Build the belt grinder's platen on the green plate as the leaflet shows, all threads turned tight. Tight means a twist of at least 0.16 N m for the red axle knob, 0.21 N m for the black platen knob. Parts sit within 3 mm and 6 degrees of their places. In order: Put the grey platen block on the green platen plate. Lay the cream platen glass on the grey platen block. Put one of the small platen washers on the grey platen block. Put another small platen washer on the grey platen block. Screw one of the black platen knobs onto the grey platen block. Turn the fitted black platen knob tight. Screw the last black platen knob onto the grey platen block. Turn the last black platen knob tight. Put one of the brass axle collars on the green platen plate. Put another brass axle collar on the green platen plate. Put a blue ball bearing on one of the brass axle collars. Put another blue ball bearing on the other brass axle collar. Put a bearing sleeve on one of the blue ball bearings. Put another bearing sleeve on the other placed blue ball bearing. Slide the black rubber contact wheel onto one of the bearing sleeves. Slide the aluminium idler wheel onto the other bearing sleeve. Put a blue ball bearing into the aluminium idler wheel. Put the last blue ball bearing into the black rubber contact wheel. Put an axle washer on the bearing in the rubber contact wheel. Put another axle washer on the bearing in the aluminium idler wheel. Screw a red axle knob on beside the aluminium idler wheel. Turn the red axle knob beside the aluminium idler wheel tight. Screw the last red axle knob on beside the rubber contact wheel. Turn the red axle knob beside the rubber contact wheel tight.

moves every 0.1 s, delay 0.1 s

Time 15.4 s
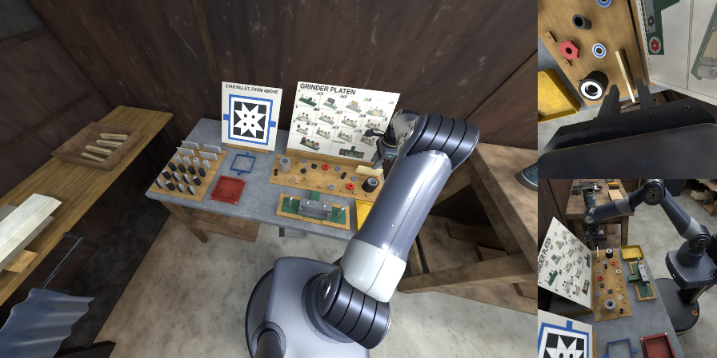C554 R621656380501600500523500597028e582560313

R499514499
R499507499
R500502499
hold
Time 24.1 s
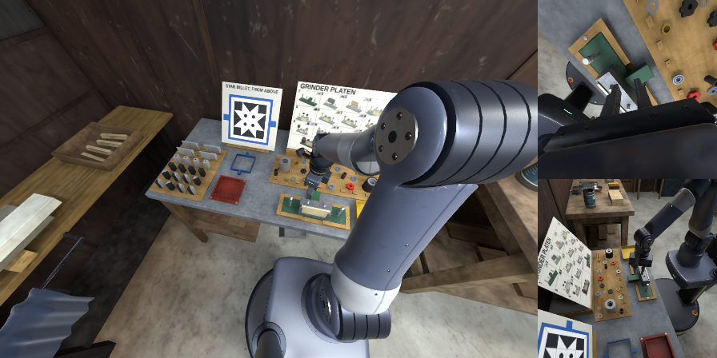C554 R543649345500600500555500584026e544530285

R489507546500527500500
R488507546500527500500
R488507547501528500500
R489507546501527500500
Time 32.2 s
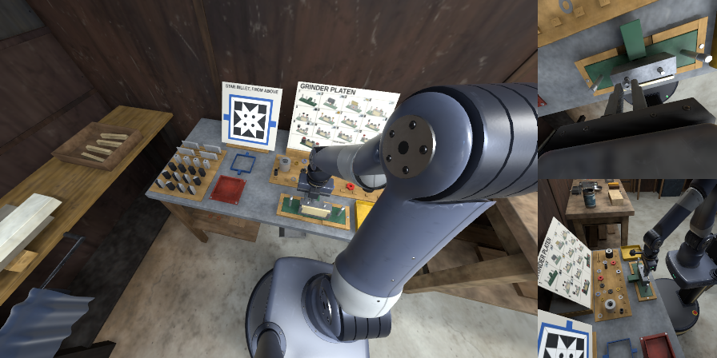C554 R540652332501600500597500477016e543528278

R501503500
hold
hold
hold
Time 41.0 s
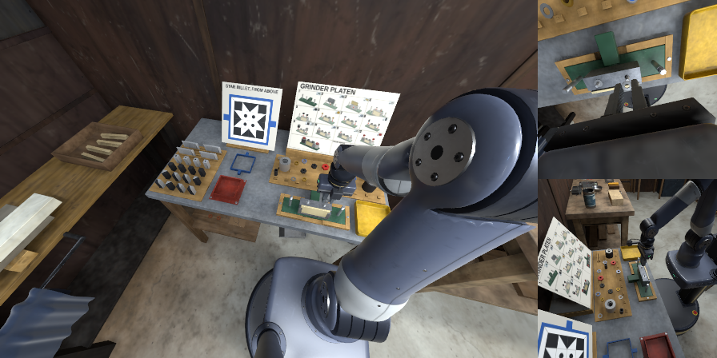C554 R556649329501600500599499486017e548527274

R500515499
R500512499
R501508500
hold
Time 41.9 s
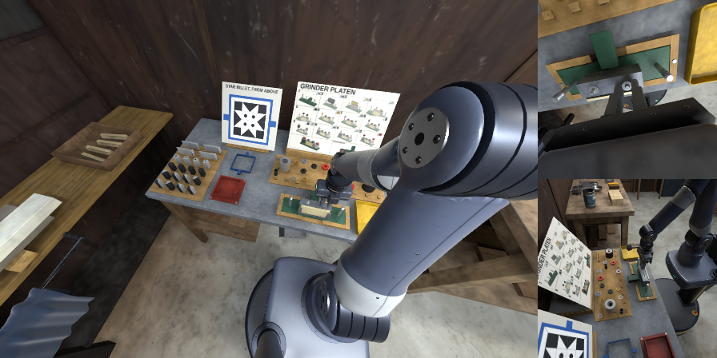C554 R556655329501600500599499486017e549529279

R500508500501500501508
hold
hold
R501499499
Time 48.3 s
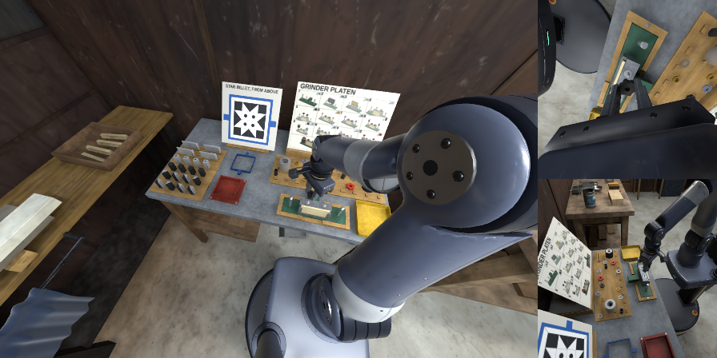C554 R540642333500600500454500589026e544526270

hold
R500499500
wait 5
R501501500
hold
hold
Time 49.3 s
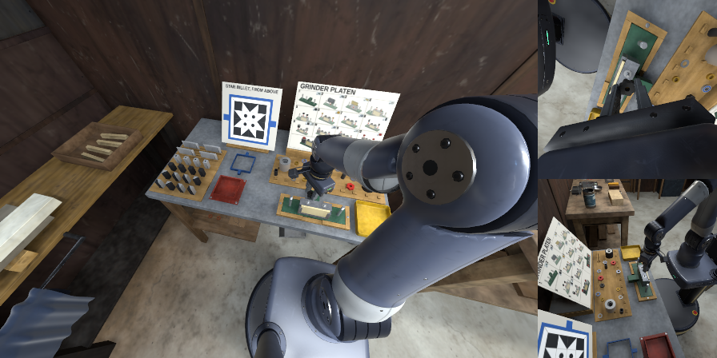C554 R540642333500600500454500589026e544526270

R500499500
hold
R500500500
R501505499
R501512499
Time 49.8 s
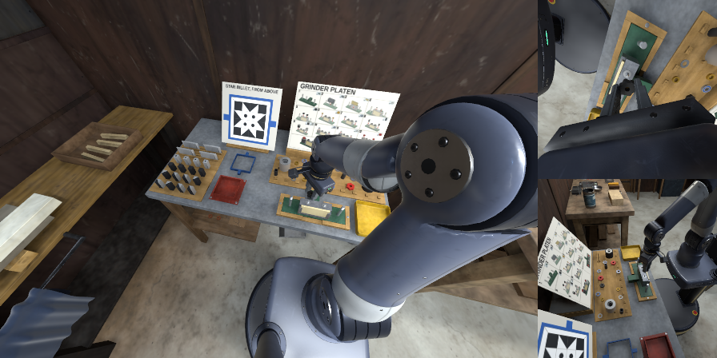C554 R540642333500600501454500589026e544526270

R501519499
R500523500
R500519500
R500511500
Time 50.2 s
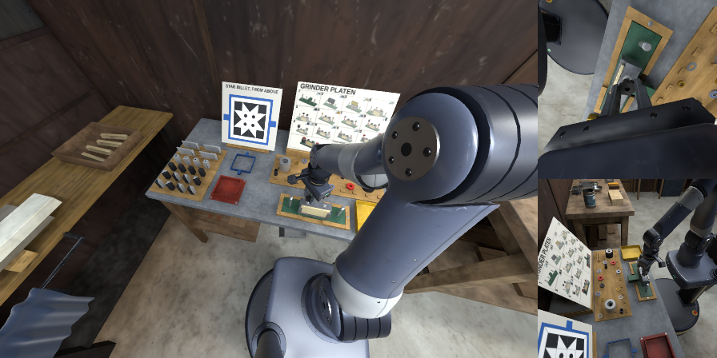C554 R540651333500600500454500589026e543528278

R501505499
hold
hold
R500499500
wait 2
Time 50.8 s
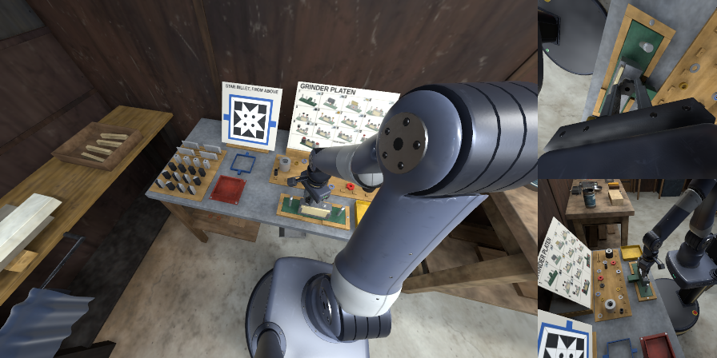C554 R540653333500600500454500589026e543528279

R501502499
R501504500500504500500
R500503500500522500500
R500501500500541500500
R500500500500549500500
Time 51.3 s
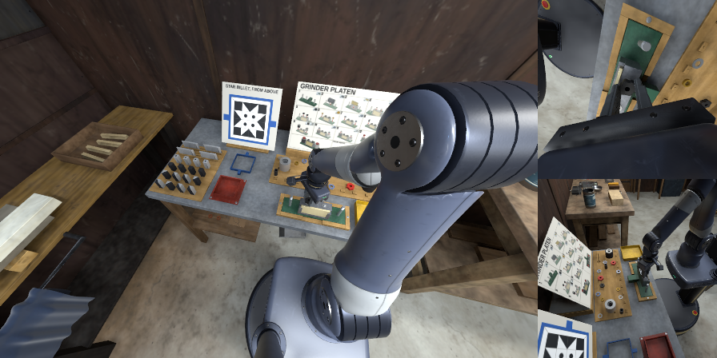C554 R540654333500600500468500595026e543529280

R500500500500552500500
R500500500500550500500
R500500500500551500500
R500500500500551500500
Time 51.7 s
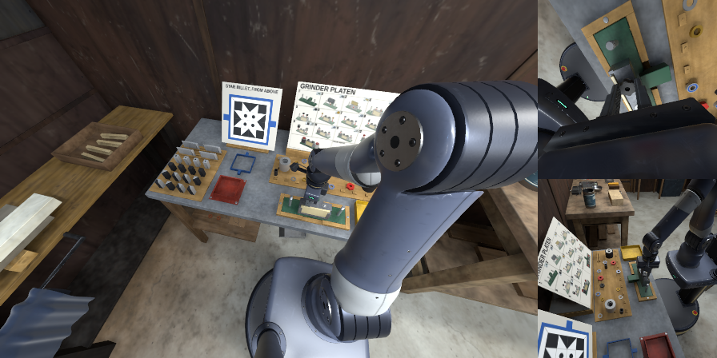C554 R540654333500600500551500586026e543529280

R500500500500551500500
R500500500500551500500
R500500500500552500500
R500500500500551500500
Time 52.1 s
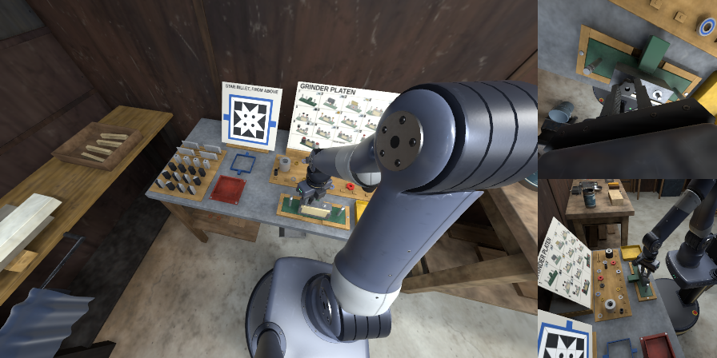C554 R540654333500600500594500535026e543529280

R500500500500551500500
R500500500500551500500
R500500500500552500500
R500500500500551500500
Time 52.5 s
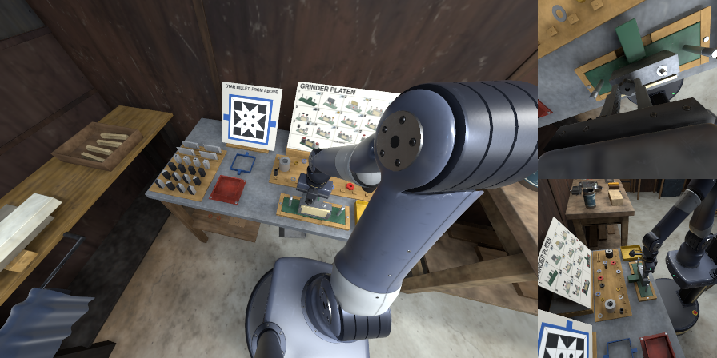C554 R540654333500600500591500458026e543529280

R500500500500550500500
R500500500500551500500
R500500500500552500500
R500500500500551500500
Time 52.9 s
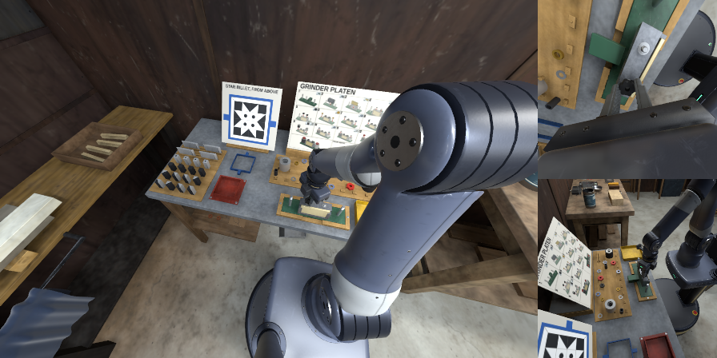C554 R540654333500600500535500406026e543529280

R500500500500551500500
R500500500500551500500
R500500500500551500500
R500500500500551500500
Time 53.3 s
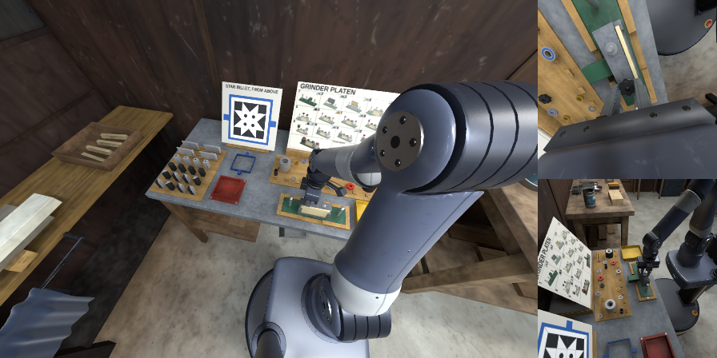C554 R540654333500600500459501409026e543529280

R500500500500549500500
R500500500500541500500
R500500500500528500500
R500500500500515500500
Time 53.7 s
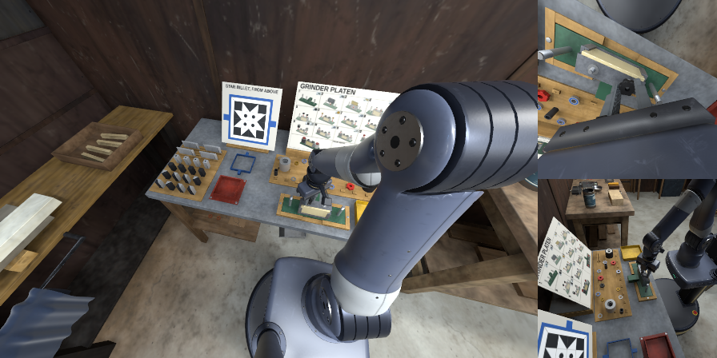C554 R540654333501600501410501457026e543529280

hold
hold
R500500500500500500510
R500500500500500500509
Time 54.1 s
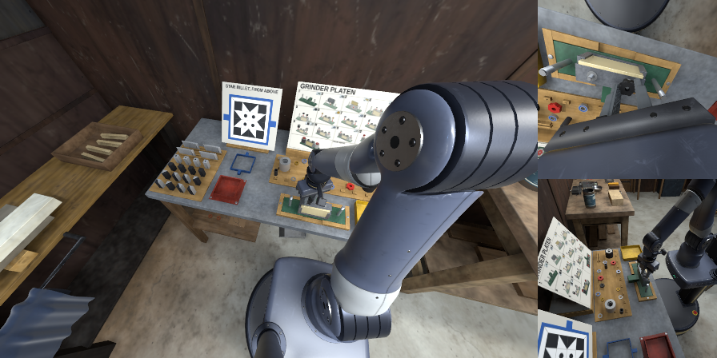C554 R540654333501600500405501470026e543529280

hold
hold
R501500499500496500500
R501500499500477500500
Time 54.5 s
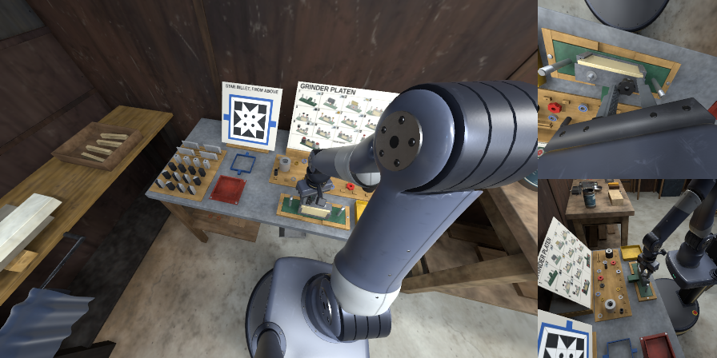C554 R540654333501600500405501470035e543529280

R500500500500456500500
R500500500500447500500
R501500499500445500500
R501499499499445500500
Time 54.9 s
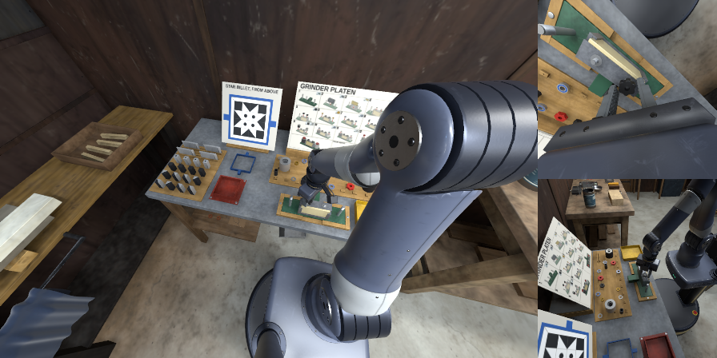C554 R540654333501600501443501418035e543529281

R501499500499445500500
R500500500500445501500
R500500499500445501500
R501499499500445500500
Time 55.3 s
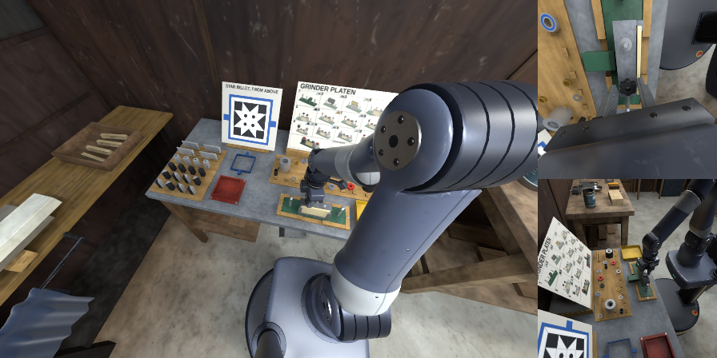C554 R540654333500600500523500403035e543529281

R501499500500445500500
R500500500500445500500
R500500499500445500500
R501500499500446500500
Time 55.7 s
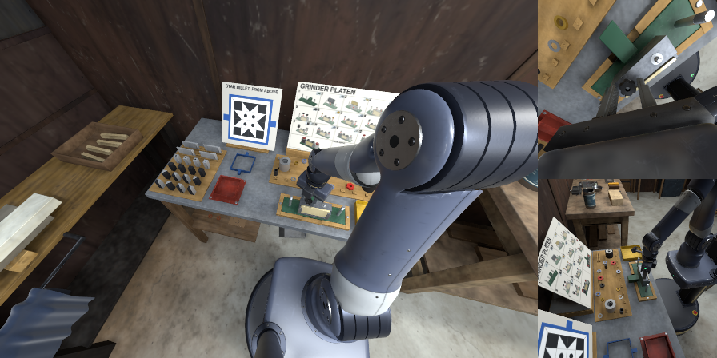C554 R540654333500600500582500443035e543529281

R501500500500446500500
R500500500500446500500
R500499499500445500500
R501499499500445500500
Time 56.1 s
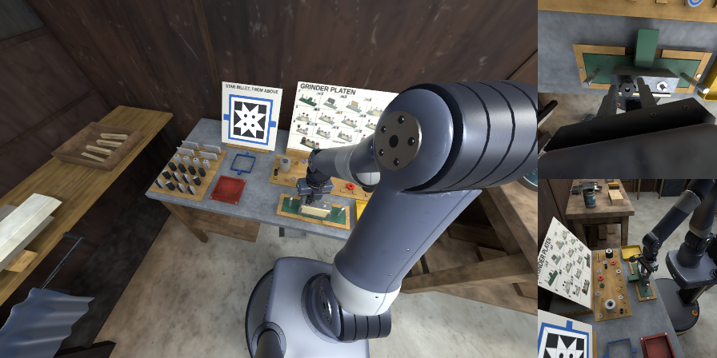C554 R540654333500600500594499533035e543529281

R501500500500445500500
R500500500500446500500
R500499499500446500500
R501499499500445500500
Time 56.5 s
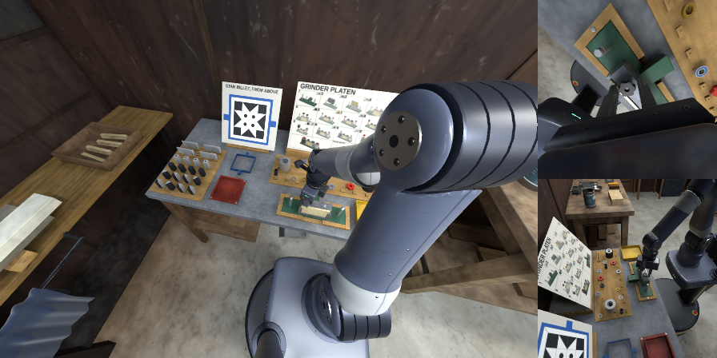C554 R540654333500600500539500592035e543529280

R501500500500446500500
R500500500500445500500
R500500499500448500500
R501499499500457500500
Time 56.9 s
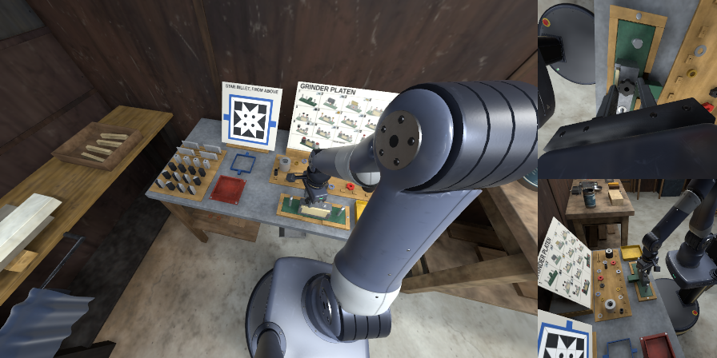C554 R540654333500600500467500594035e543529281

R501499500500469500500
R501500500500483500500
hold
hold
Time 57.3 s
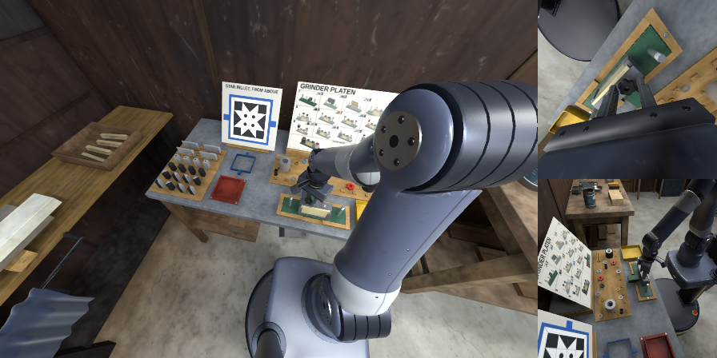C554 R541654333500600500426500568035e543529281

R500499499500501500485
hold
hold
hold
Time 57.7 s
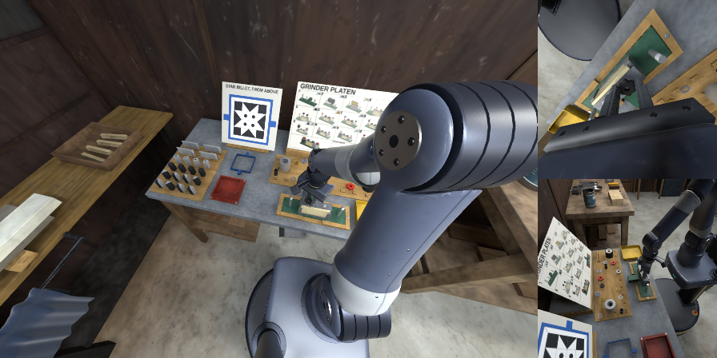C554 R540654333501600500426501568027e543529281

R500500500500504500500
R500500500501523500492
R500500500501544500500
R500500500500552500500
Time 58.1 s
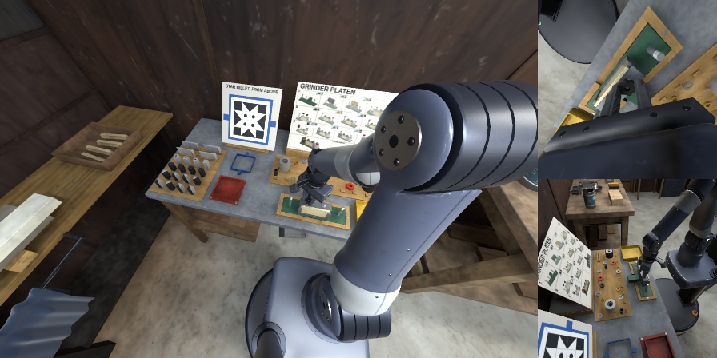C554 R540654333501600500445500583026e543529281

R500500500500555500500
R500500500501554500500
R500500500501555500500
R500500500500554500500
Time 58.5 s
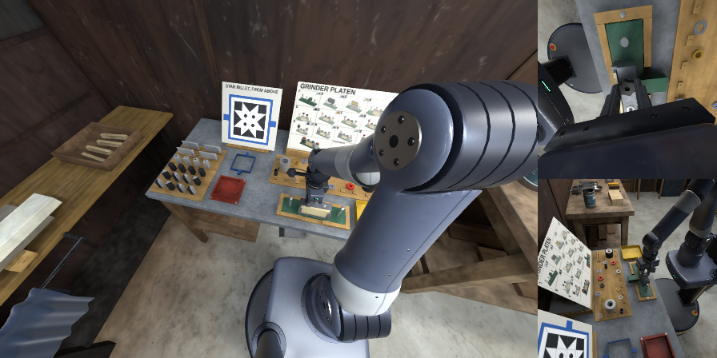C554 R540654333501600500515500599026e543529281

R500500500500555500500
R500500500501555500500
R500500500501555500500
R500500500500554500500
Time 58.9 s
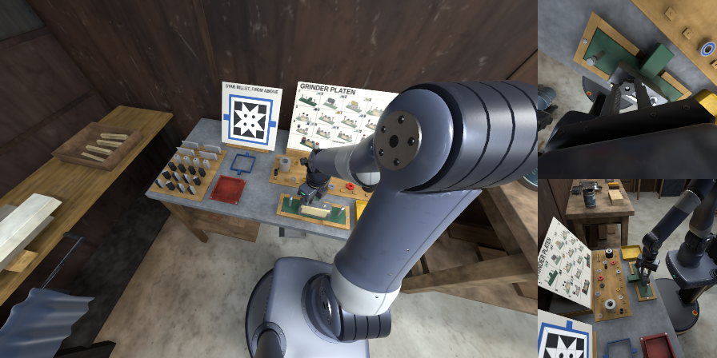C554 R540654333500600500583500555026e543529281

R500500500500554500500
R500500500500554500500
R500500500500554500500
R500500500500555499500
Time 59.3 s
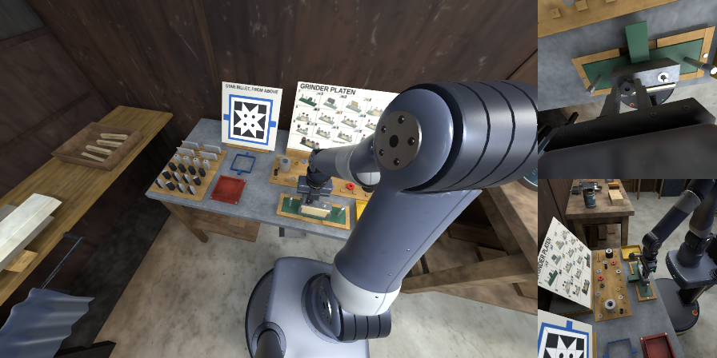C554 R540654333500600500597500476026e543529281

R500500500500555499500
R501500500500554500500
R501500500500555500500
R500500500500554499500
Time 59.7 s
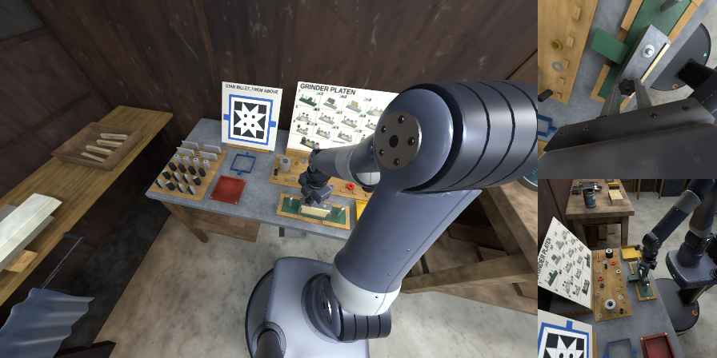C554 R540654333500600500546500411026e543529281

R500500500500554500500
R500500500500555500500
R501500500500555500500
R501500500500555500500
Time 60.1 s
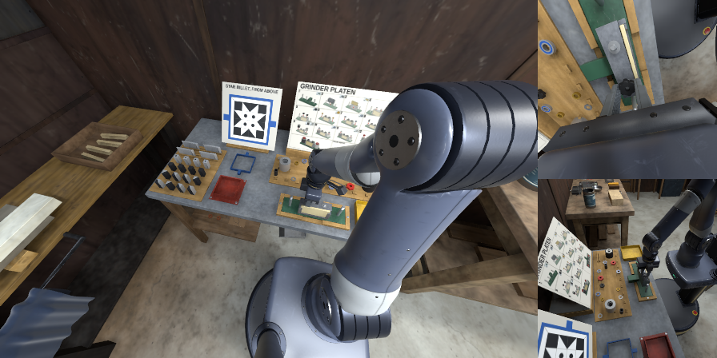C554 R540654333500600500466500406026e543529281

R500500500500552500500
R500500500500542500500
R500500500500530500500
R500500500500517500500
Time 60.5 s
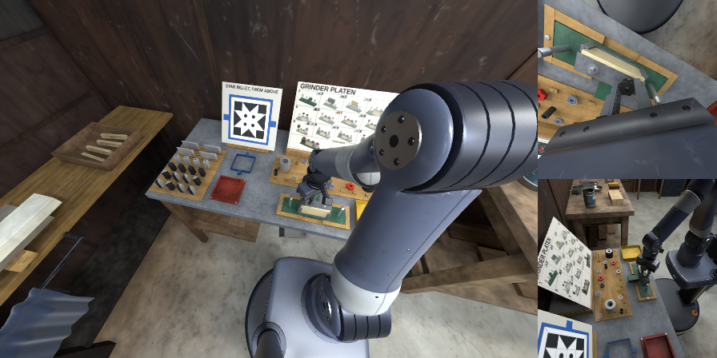C554 R540654333500600500411500455026e543529281

hold
hold
R501500500500500500510
R501500500500500500509
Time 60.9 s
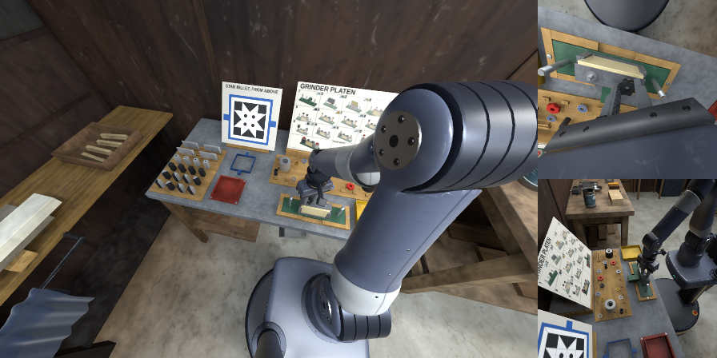C554 R540654333500600500405500470026e543529281

hold
hold
R500499499500496500500
R500499499500476500500
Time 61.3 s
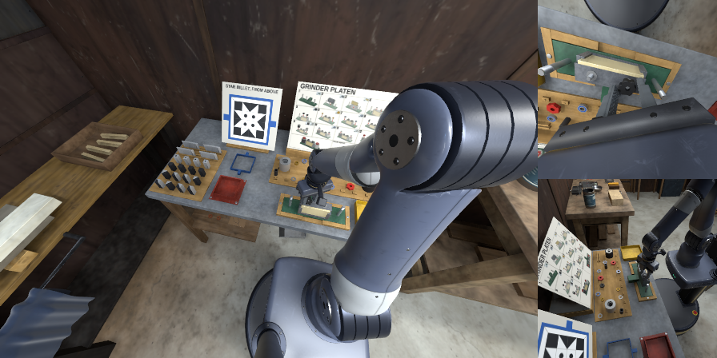C554 R541655333500600500405500470035e543529281

R500500499500456500500
R500500500500447500500
R501500500500445500500
R501500499500446500500
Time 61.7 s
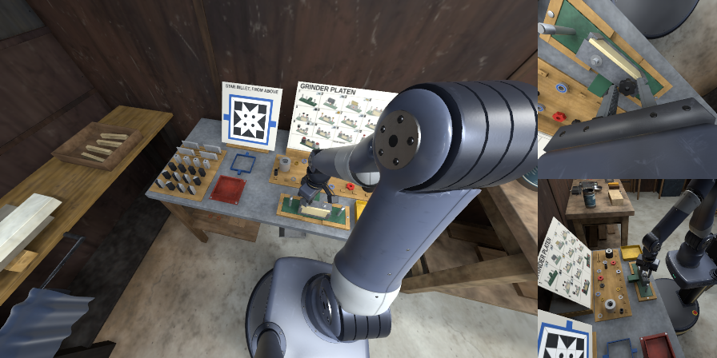C554 R540654333500600500443500418035e543529281

R501500499500445500500
R500499500500445500500
R500499500500445501500
R501500499500445501500
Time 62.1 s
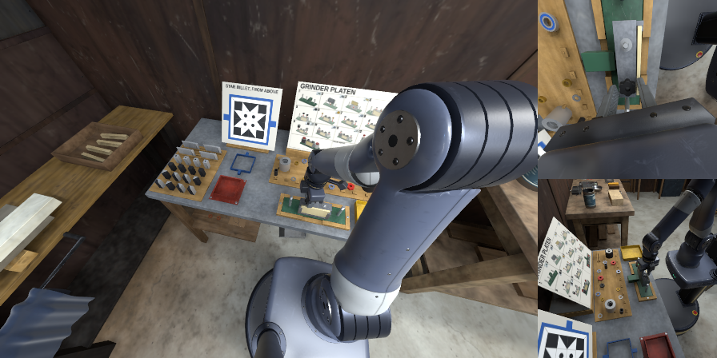C554 R540655333501600500513500401035e543529281

R501500499500446500500
R500499499500445500500
R500499500500446500500
R501500500500446500500
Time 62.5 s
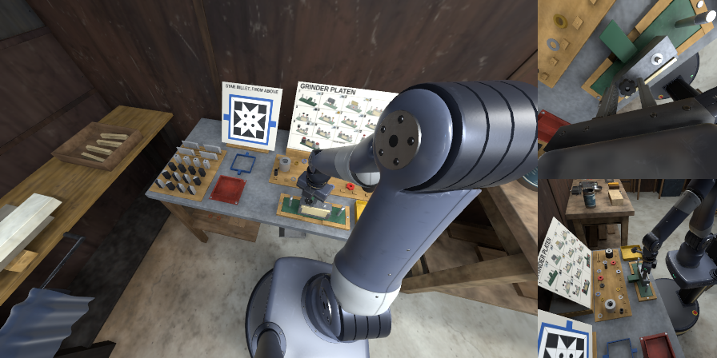C554 R540654333500600500588500453035e543529281

R501500500500446500500
R501500499500445500500
R500500499500446500500
R500499499500446500500
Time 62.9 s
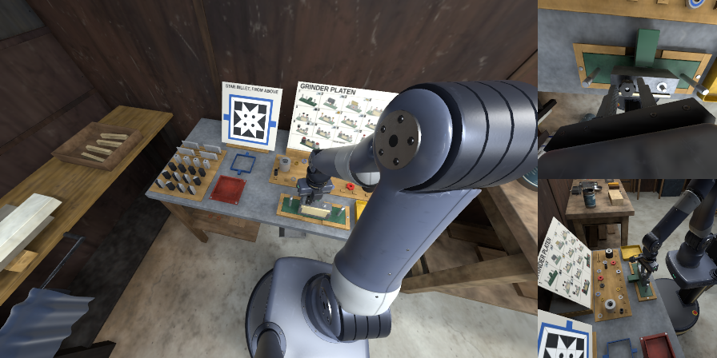C554 R541655333500600500594500534035e543529281

R500499500500445500500
R501500500500445500500
R501500500500445500500
R501500499500445500500
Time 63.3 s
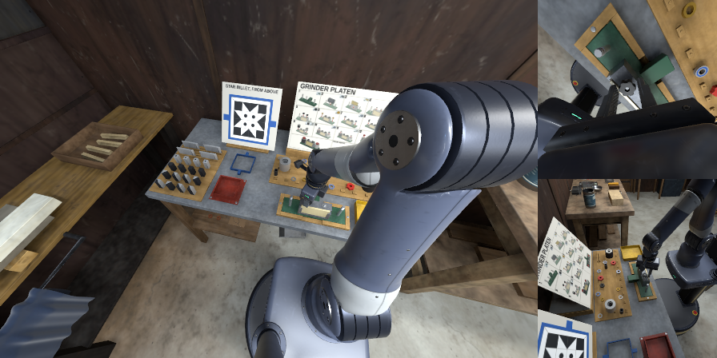C554 R540655333500600500538500593035e543529281

R500499499500446500500
R500499499500445500500
R500500500500447500500
R501500500500457500500
